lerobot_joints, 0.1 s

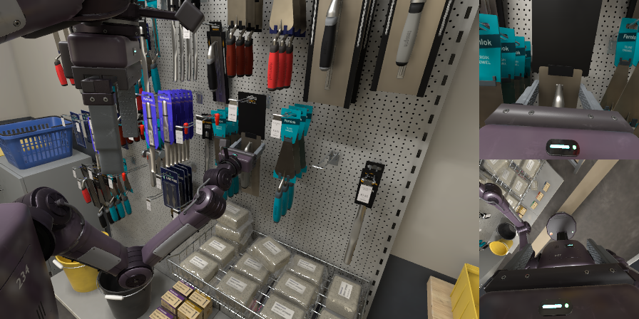R joints 170 9 -122 70 33 115 -92, 307 16 539, 0 0 -100, 0 -100 0, 110. L joints 30 14 5 105 43 -27 -22, 615 509 346, 65 72 24, 74 -67 0, 76. Torso joints 704. Camera 378 -315 657, 22 89 -40, 98 -21 5
{"right_j1.pos": 169.6, "right_j2.pos": 8.7, "right_j3.pos": -122.5, "right_j4.pos": 70.2, "right_j5.pos": 33.3, "right_j6.pos": 115.2, "right_j7.pos": -92.4, "right_grip.pos": 100, "left_j1.pos": 29.9, "left_j2.pos": 13.8, "left_j3.pos": 4.6, "left_j4.pos": 104.8, "left_j5.pos": 43.4, "left_j6.pos": -27.4, "left_j7.pos": -22.3, "left_grip.pos": 69, "t1.pos": 703.9}

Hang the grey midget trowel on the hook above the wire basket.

{"right_j1.pos": 169.6, "right_j2.pos": 8.7, "right_j3.pos": -122.5, "right_j4.pos": 70.2, "right_j5.pos": 33.3, "right_j6.pos": 115.2, "right_j7.pos": -92.4, "right_grip.pos": 100, "left_j1.pos": 28.2, "left_j2.pos": 10.9, "left_j3.pos": 0.4, "left_j4.pos": 111.0, "left_j5.pos": 51.9, "left_j6.pos": -26.6, "left_j7.pos": -30.4, "left_grip.pos": 60, "t1.pos": 704.0}
